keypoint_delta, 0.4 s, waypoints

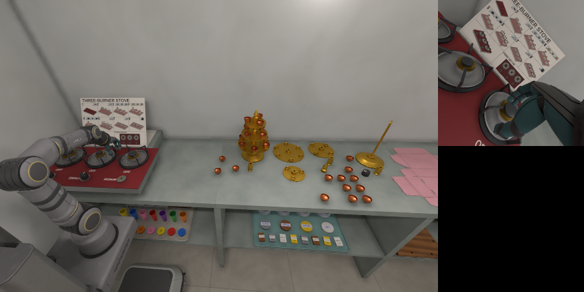R -569 624 784, -1 100 0, 5 0 100, 47, tips 13 10 105, 18 69 105, 4 69 105. Base. Camera 1678, -3 61 79, 100 4 0

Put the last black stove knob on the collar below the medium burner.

R501500500499500495499500504t500500500i500500500m500500500 B500473500
